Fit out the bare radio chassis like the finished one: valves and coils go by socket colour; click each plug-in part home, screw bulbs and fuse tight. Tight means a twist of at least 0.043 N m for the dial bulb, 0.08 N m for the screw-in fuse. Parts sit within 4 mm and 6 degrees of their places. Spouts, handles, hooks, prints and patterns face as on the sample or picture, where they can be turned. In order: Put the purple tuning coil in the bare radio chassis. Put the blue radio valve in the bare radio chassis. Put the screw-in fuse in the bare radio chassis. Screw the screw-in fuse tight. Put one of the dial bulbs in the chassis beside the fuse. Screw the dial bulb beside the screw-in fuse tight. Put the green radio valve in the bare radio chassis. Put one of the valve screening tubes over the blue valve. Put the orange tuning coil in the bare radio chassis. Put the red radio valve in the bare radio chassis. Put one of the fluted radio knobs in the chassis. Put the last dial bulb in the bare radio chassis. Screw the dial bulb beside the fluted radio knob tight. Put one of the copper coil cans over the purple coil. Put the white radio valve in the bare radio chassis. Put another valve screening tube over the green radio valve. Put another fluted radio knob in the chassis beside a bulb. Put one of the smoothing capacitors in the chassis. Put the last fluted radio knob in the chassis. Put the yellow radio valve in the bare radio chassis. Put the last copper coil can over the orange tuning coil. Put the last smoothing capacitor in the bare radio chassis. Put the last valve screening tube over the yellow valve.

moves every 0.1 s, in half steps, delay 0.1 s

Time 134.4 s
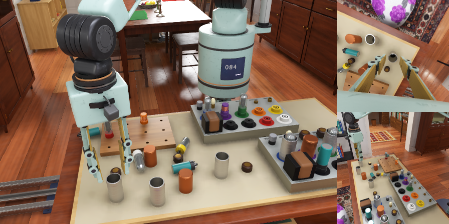C531 R462627390500600500409500459056e510498488

R500528500
R498538499
R498534499
R500530500499502502500
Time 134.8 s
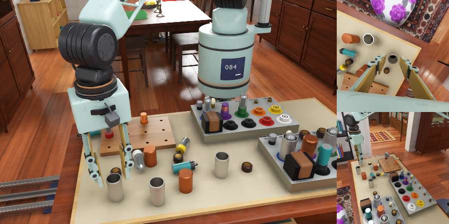C531 R462632390500600500409500459056e509500487

R500522500
hold
R500502500
hold
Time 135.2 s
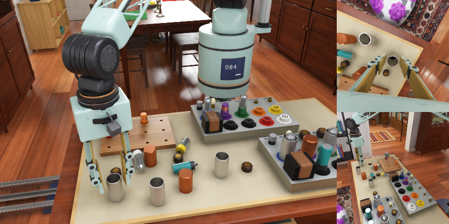C531 R462637390500600500408500460056e509502486

R500500500500500500474
hold
hold
hold
